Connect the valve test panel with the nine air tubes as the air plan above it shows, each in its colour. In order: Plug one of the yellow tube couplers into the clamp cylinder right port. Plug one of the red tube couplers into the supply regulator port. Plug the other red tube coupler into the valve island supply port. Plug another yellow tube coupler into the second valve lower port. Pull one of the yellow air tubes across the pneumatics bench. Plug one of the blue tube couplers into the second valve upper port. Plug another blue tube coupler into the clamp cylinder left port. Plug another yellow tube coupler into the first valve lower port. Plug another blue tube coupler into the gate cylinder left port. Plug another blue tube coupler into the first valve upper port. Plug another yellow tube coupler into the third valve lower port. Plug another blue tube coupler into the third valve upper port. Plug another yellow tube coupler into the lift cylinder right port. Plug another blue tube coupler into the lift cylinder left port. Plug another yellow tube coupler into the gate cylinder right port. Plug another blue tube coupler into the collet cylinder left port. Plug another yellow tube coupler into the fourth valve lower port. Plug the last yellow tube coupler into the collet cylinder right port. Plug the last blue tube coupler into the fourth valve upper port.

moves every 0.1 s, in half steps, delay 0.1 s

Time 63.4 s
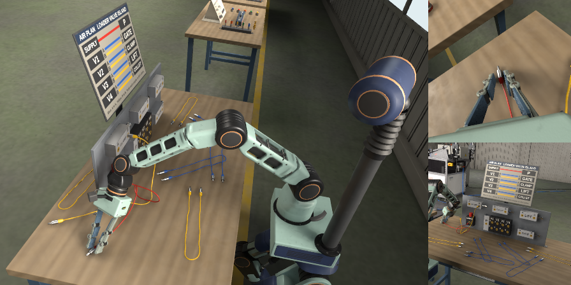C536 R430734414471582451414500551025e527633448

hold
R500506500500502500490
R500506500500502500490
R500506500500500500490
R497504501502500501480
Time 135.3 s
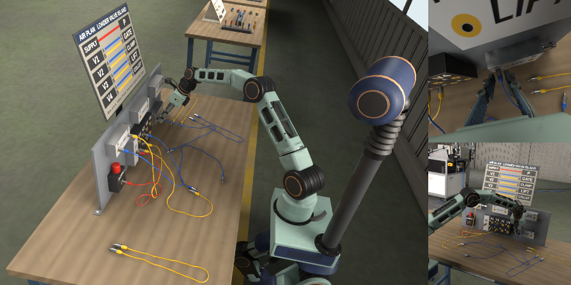C536 R462714584451587509518499598027e557632517

R554448479500494500500
R552462471500482500507
R539482464498468499500
R528500456498458499500
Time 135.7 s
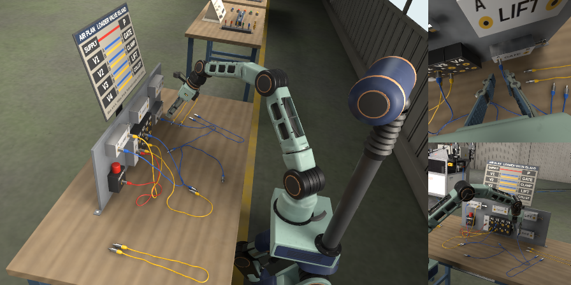C536 R472704580450586508512498599027e566622513

R520512450498452499500
R519520444498446499500
R516526445498446499500
R513532446500444500500
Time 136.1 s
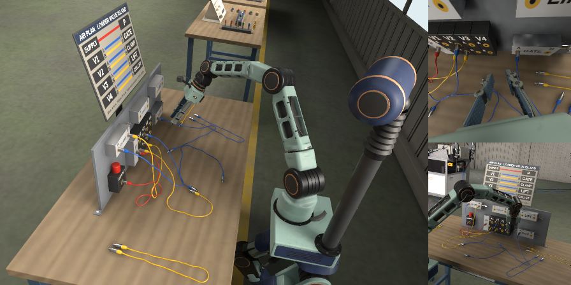C536 R477706569451586490477499597034e571622516

R512536448500444500500
R509536457498450499500
R508538468498458499500
R505542478498466499500
